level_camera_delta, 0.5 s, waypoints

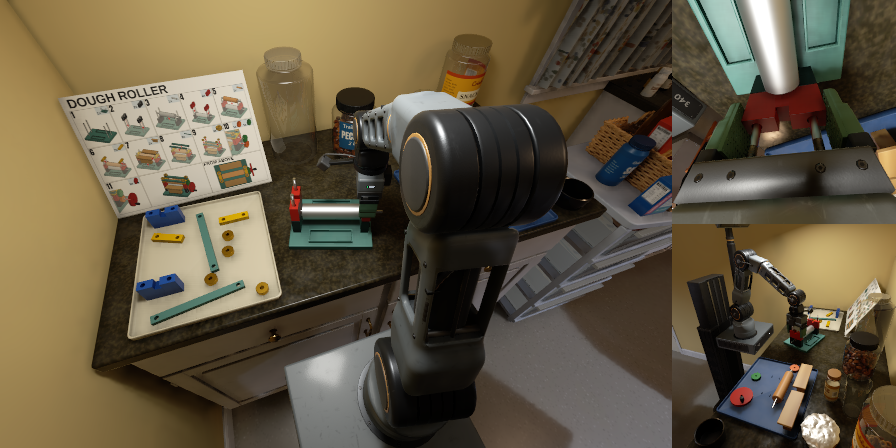R 72 501 480, 0 100 0, 0 0 100, 76. Base. Camera 602, 0 78 63, 100 0 0

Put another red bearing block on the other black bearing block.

R500500500500500499515 B500500500
